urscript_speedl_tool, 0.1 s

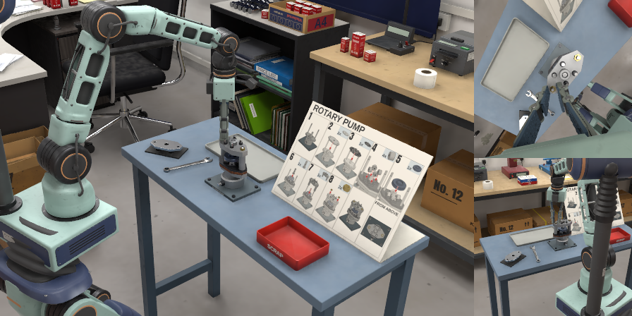R -25 811 1599, 0 100 0, 0 0 -100, 20. Base. Camera 981, 1 49 87, 100 -2 0

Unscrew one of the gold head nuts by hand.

speedl(in_tool([0.000, 0.000, 0.000, -0.01, 0.00, 2.19]), a=5)
rq_move(220)
set_base([0.000, 0.000, 0.00])
